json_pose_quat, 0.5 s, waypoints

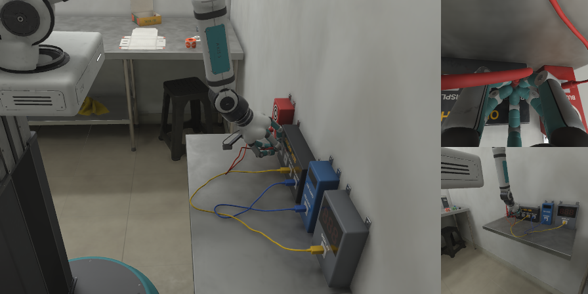R 653 157 861, 66 15 -73, 45 70 55, 11, tips 0 -19 145, 17 0 144, 6 8 141, -7 9 142, -10 -4 141. Camera 398 -819 1511, 8 83 -55, 100 -6 4
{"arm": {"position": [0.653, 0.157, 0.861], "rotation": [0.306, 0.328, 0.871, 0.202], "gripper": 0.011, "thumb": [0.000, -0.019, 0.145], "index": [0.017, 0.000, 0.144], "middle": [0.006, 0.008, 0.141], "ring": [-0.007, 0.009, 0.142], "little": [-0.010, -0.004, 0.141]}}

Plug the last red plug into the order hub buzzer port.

{"arm": {"position": [0.654, 0.157, 0.862], "rotation": [0.310, 0.327, 0.869, 0.203], "gripper": 0.034, "thumb": [0.000, -0.028, 0.147], "index": [0.027, -0.006, 0.147], "middle": [0.016, 0.022, 0.147], "ring": [-0.016, 0.022, 0.147], "little": [-0.026, -0.008, 0.146]}}
